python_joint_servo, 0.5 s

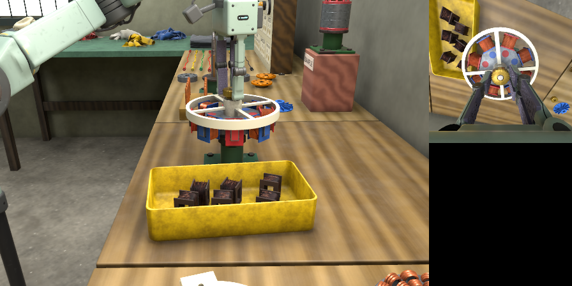R joints -71 108 69 103 68 105 117, 659 123 164, 1 1 -100, -42 91 0, 34. Torso joints 562. Base. Camera 708 -534 328, -12 92 -38, 99 12 -1
arm.servo_j([-1.238, 1.882, 1.206, 1.797, 1.181, 1.835, 2.043])
arm.gripper.move(0.034)
torso.move(0.562)
base.move(0.000, 0.000, 0.000)

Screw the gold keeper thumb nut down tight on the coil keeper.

arm.servo_j([-1.238, 1.876, 1.204, 1.798, 1.181, 1.837, 2.739])
arm.gripper.move(0.049)
